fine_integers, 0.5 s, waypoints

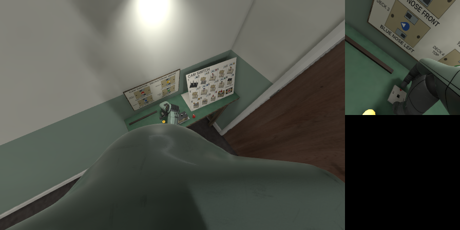R 597 -53 24, 1 0 -100, 96 29 1, 25, tips 20 26 149, 19 88 150, 8 52 90, -13 48 80. Camera 91 -14 965, 44 -10 -89, -22 -98 0
59680,-5274,2436,18718,25192,112,2497,1967,2600,14852,1937,8776,14979,830,5239,8953,-1338,4797,7959

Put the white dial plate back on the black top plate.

59686,-5277,2127,18615,25256,123,1974,1972,3036,14857,2019,8279,14989,760,5228,9004,-1340,4798,7939
